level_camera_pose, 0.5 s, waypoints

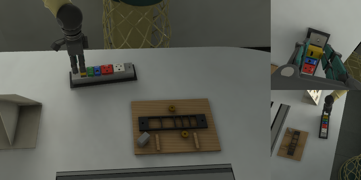R -205 875 798, 0 100 -1, -18 1 98, 44. Base. Camera 969, 2 79 61, 100 -2 0
R449719449500600499482501598044 B500500500

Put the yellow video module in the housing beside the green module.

R449720449500600499482501598034
